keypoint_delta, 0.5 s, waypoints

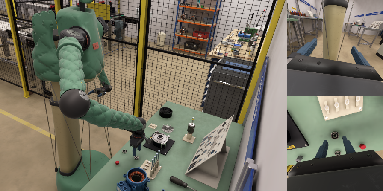R 28 976 1070, 0 100 0, -48 0 -88, 47. L -403 1040 1885, -52 -4 -86, -85 10 51, 110. Base. Camera 1036, 3 47 88, 100 -7 0

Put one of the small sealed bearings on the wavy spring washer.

R501537501 L500500500
